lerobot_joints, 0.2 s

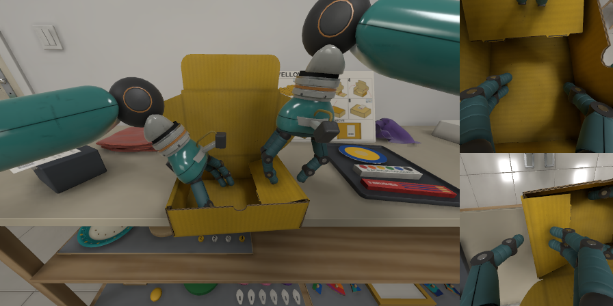R joints 61 40 -45 101 67 -102 -27, 450 -117 879, 1 7 -100, 2 100 7, 41, tips 0 -29 145, 12 30 147, -12 27 146. L joints 51 35 -45 97 71 -71 52, 446 12 822, 3 -54 -84, -100 3 -6, 86, tips 0 53 145, 12 -47 147, -12 -54 146. Torso joints 478. Base. Head 0 28. Camera 198 0 1061, 88 0 -47, 0 -100 0
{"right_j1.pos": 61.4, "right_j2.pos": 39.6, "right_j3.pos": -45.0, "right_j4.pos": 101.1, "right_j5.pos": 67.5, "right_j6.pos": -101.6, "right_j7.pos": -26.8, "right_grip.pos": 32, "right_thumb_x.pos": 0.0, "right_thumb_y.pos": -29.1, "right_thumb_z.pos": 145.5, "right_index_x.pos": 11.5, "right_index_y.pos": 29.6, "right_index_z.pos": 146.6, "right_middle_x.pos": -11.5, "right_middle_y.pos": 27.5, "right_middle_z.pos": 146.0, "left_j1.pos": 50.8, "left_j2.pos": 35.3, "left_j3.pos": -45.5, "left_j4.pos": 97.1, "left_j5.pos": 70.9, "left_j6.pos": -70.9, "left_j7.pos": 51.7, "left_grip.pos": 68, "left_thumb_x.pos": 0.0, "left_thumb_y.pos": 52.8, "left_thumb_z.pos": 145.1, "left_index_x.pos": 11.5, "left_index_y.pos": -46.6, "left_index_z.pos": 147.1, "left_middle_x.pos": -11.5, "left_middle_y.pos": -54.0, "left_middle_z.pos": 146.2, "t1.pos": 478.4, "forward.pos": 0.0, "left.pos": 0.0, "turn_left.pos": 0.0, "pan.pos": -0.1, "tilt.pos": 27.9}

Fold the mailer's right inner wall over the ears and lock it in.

{"right_j1.pos": 64.0, "right_j2.pos": 40.0, "right_j3.pos": -50.1, "right_j4.pos": 99.9, "right_j5.pos": 67.8, "right_j6.pos": -100.0, "right_j7.pos": -25.2, "right_grip.pos": 32, "right_thumb_x.pos": 0.0, "right_thumb_y.pos": -29.2, "right_thumb_z.pos": 145.5, "right_index_x.pos": 11.5, "right_index_y.pos": 28.4, "right_index_z.pos": 146.6, "right_middle_x.pos": -11.5, "right_middle_y.pos": 28.3, "right_middle_z.pos": 146.4, "left_j1.pos": 50.0, "left_j2.pos": 35.3, "left_j3.pos": -46.3, "left_j4.pos": 97.4, "left_j5.pos": 68.6, "left_j6.pos": -69.9, "left_j7.pos": 51.6, "left_grip.pos": 66, "left_thumb_x.pos": 0.0, "left_thumb_y.pos": 50.8, "left_thumb_z.pos": 146.1, "left_index_x.pos": 11.5, "left_index_y.pos": -50.7, "left_index_z.pos": 147.1, "left_middle_x.pos": -11.5, "left_middle_y.pos": -50.5, "left_middle_z.pos": 147.2, "t1.pos": 476.9, "forward.pos": 0.0, "left.pos": -0.1, "turn_left.pos": 0.0, "pan.pos": -0.1, "tilt.pos": 27.9}
